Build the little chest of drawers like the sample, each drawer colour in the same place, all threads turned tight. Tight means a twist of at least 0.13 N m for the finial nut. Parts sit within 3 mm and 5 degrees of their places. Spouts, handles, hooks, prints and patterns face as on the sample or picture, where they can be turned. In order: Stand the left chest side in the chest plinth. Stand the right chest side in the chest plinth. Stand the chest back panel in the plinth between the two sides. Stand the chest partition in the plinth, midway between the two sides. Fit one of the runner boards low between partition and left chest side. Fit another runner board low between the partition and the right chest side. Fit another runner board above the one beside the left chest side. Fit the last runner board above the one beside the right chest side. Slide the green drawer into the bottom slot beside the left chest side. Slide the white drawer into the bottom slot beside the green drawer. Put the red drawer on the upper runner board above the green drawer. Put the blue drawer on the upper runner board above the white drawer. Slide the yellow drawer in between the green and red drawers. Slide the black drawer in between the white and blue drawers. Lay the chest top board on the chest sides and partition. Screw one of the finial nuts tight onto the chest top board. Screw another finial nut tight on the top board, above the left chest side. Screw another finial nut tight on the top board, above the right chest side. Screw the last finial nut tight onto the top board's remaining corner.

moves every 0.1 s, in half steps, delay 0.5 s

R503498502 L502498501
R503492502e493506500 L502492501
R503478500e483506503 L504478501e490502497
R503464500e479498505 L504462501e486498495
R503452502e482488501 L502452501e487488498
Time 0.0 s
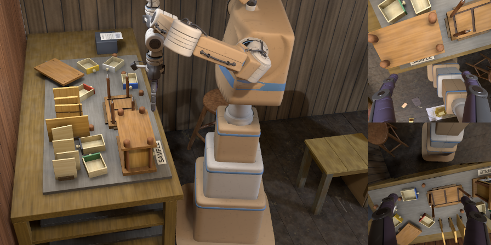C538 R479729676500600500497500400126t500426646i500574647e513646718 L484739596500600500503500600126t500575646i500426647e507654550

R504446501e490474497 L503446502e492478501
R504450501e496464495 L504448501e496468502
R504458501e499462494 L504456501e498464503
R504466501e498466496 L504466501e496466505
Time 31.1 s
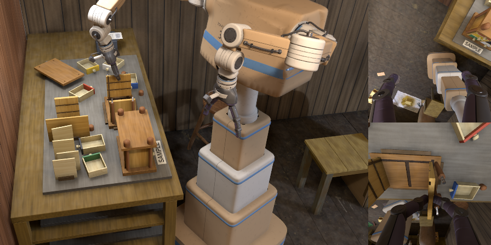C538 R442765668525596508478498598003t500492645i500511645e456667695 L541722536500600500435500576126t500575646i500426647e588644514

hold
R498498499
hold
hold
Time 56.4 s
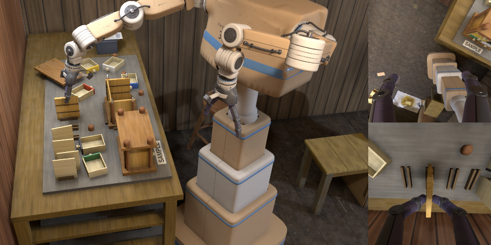C538 R391773635475597494521500402006t500487646i500510647e461686657 L541722536500600500435500576126t500575646i500426647e588644514

R542438511
R561426515498500499500
R579414521
R589412524498498499500
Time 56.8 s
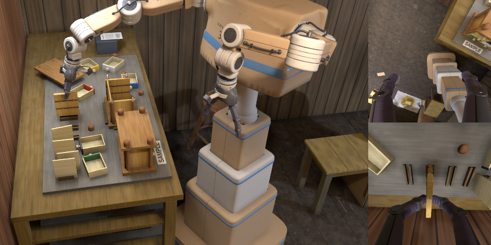C538 R391766635475597494521500402005t500488645i500510646e459681660 L541722536500600500435500576126t500575646i500426647e588643514

R591418522e508458563
R598434522e514448552
R608462525e517452547
R616484528e516466542
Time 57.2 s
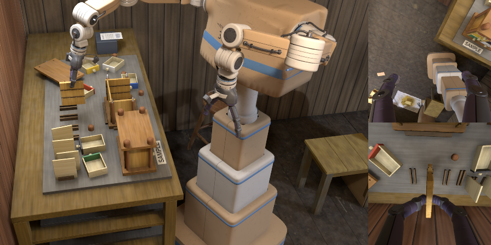C538 R400752638474596494521499402005t500488645i500510646e455669676 L540722536500600500435500576126t500575646i500426647e588644514

R623494531e514478538
R616502528501500496500e511482526
R601510525e507486515
R576526519
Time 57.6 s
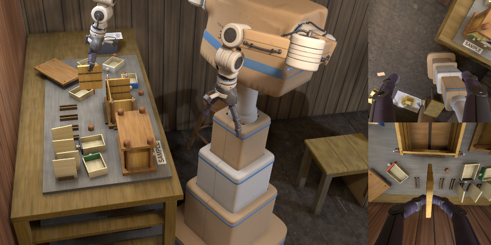C538 R420737643473596493522499402005t500488645i500510646e457658694 L541722536500600500435500576126t500575646i500426647e588644514

R549550511
R528572506500500497500
R512588504
R500586503
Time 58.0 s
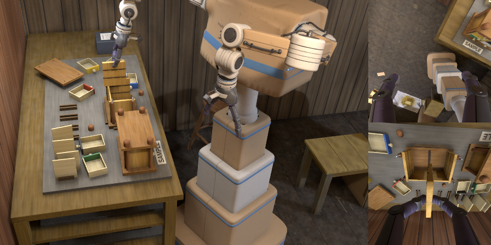C538 R444736649474596492522498402005t500488645i500510646e460653704 L541722536500600500435500576126t500575646i500426647e588644514

R491568498e492550491
R488552496e495546496
R488538496e496530495
R491526498
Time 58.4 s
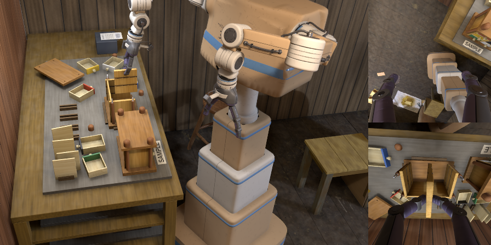C538 R452749651475596492522498402005t500488645i500510646e459657702 L541722536500600500435500576126t500575646i500426647e588644514

R497510500
hold
hold
hold
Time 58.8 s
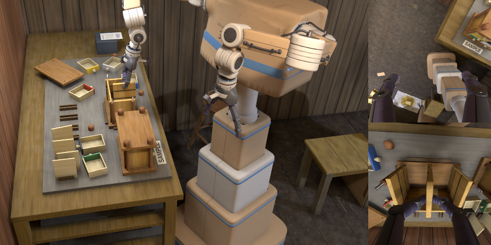C538 R450764650475597493522498402005t500488645i500510646e457667701 L541722536500600500435500576126t500575646i500426647e588644514

hold
R501496498
R500496497
R500498497
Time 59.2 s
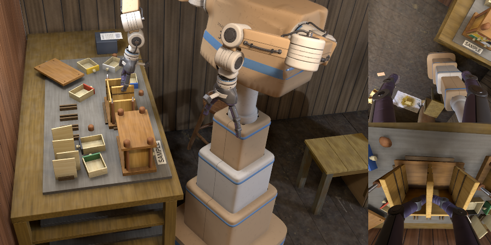C538 R449766650475597492522498402005t500488645i500510646e457670700 L541722536500600500435500576126t500575646i500426647e588644514

R501498498
hold
hold
R501500498
R497506498503500500500
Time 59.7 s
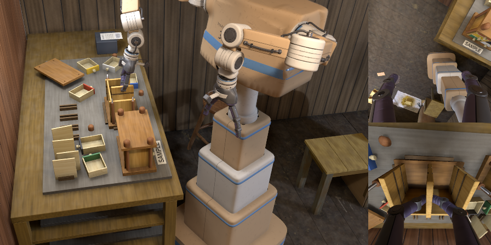C538 R448766650475597492522498402005t500488645i500510646e457670700 L541722536500600500435500576126t500575646i500426647e588644514

R497508498
R501506498
R503506500
R503506500
hold
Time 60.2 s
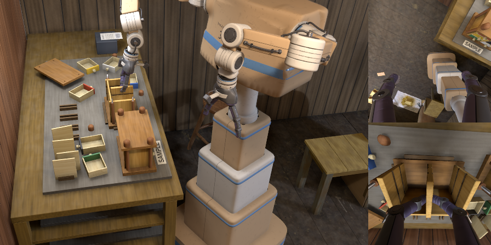C538 R448767650475597492522498402005t500488645i500510646e457670700 L541722536500600500435500576126t500575646i500426647e588644514

hold
Rt500514494i500479490
Rt500505498i500493497
Rt500499500i500501500
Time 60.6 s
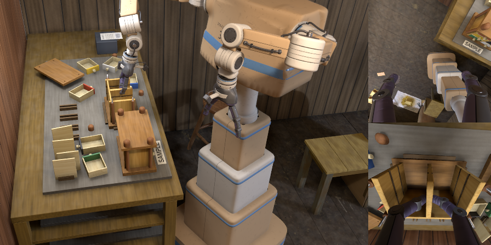C538 R447769649476597493522499402005t500488645i500510646e457671698 L541722536500600500435500576126t500575646i500426647e588644514

Rt500497500i500503500
Rt500495500i500504500
Rt500493500i500508500
hold
Rt500498501i500505500
R504494501
R504480501
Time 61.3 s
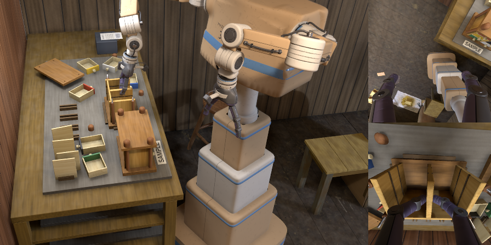C538 R447770649476597493522499402009t500486645i500512647e457671698 L541722536500600500435500576126t500575646i500426647e588644514

R502464501
R502452501500500503500
R501450498500498503500
R499464492499496504500
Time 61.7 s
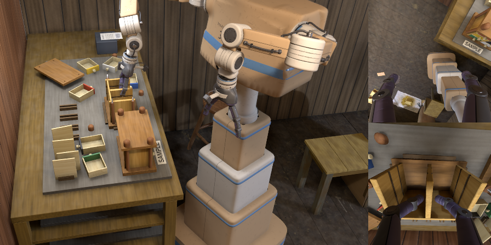C538 R447770649476597493522499402023t500480646i500519647e457671698 L541722536500600500435500576126t500575646i500426647e588644514

R487480483498494506500
R471494466496488509500
R456504448493484512500e491502466
R446512435495484514500
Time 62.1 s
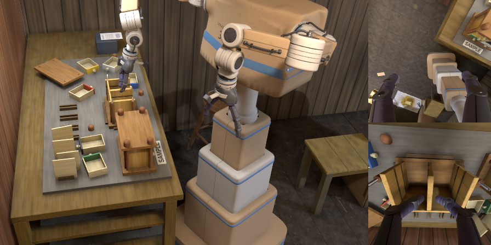C538 R447763650475597493522499402022t500481646i500519647e457668700 L541722536500600500435500576126t500575646i500426647e588644514

R437514427495486514500
R437514427496488512500
R441512432496490509500
R456508448
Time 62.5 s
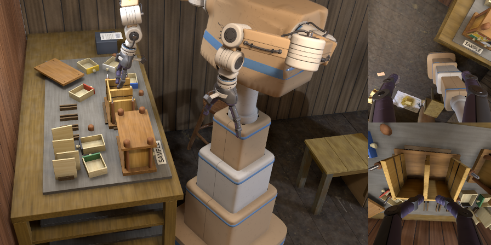C538 R443759645471595490528498404022t500481646i500519647e457667699 L541722536500600500435500576126t500575646i500426647e588644514

R472504464498498503500
R489500482
hold
hold
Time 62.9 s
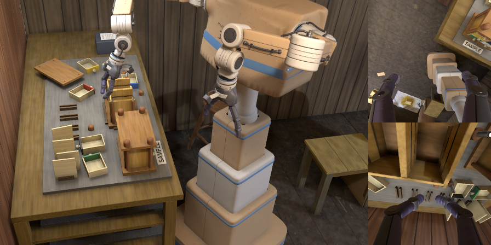C538 R429763630464592484538498407022t500481646i500519647e455669688 L541722536500600500435500576126t500575646i500426647e588644514

hold
R502498501
hold
hold
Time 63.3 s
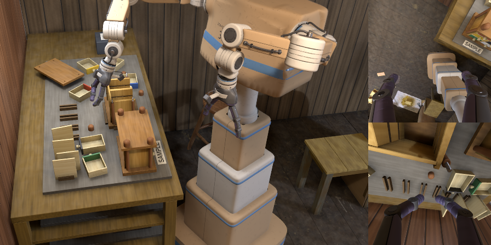C538 R422764622463591482540498408022t500481646i500519647e455671681 L541722536500600500435500576126t500575646i500426647e588644514

B502504497
B508513489
B516525478
B523537468
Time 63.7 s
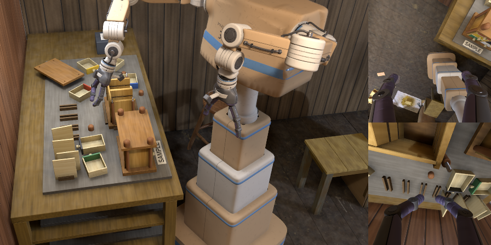C538 R422764622463591481540498408022t500481646i500519647e455671681 L541722536500600500435500576126t500575646i500426647e588644514

B527545461
B530548457
B530547458
B529545460
